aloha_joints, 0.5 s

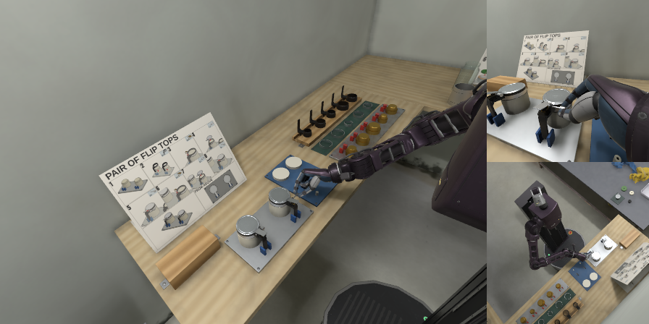R joints 25 41 -69 116 -18 -38 113, 432 16 893, 22 71 -67, 97 -8 24, 0, tips 13 30 105, 14 47 106, 5 37 56, -9 35 50, -18 35 45. Torso joints 731. Base. Camera 150 488 1512, 56 -51 -65, -74 -66 -12
[0.441, 0.709, -1.209, 2.030, -0.311, -0.667, 1.971, 0.00, 0.013, 0.030, 0.105, 0.014, 0.047, 0.106, 0.005, 0.037, 0.056, -0.009, 0.035, 0.050, -0.018, 0.035, 0.045, 0.731, 0.000, 0.000, 0.000]

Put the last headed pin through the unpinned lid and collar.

[0.445, 0.696, -1.212, 2.027, -0.308, -0.677, 1.965, 0.00, 0.014, 0.037, 0.103, 0.015, 0.040, 0.104, 0.005, 0.037, 0.056, -0.008, 0.034, 0.050, -0.018, 0.035, 0.045, 0.731, 0.000, 0.000, 0.000]
